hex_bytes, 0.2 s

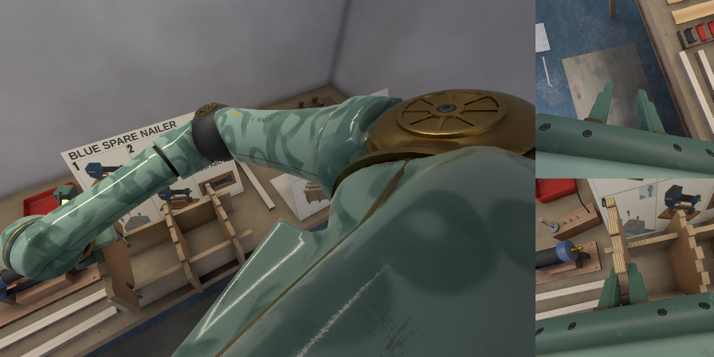R -356 507 234, -25 86 45, 87 0 48, 12. L -500 545 -225, -58 82 0, 0 0 100, 33. Base. Head -54 52. Camera 726, 0 78 62, 100 0 0

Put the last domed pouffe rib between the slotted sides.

76F8048F3800800800FFF800800800800800800B29800800800800800
